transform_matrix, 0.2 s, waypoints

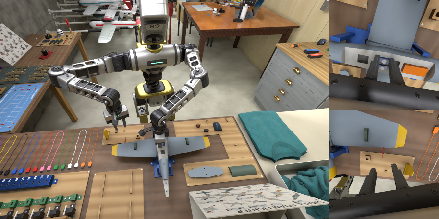R 359 -270 177, 0 0 -100, 18 -98 0, 36. L 479 -86 113, 0 0 -100, -98 17 0, 22. Base. Camera 923 -185 851, -66 19 -72, 27 96 0
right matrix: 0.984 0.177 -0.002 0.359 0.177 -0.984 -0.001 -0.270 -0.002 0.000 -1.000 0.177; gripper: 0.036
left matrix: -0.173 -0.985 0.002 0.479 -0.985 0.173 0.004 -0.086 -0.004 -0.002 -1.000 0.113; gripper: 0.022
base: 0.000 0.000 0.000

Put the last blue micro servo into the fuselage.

left matrix: -0.173 -0.985 -0.005 0.479 -0.985 0.173 0.005 -0.086 -0.004 0.006 -1.000 0.112; gripper: 0.037
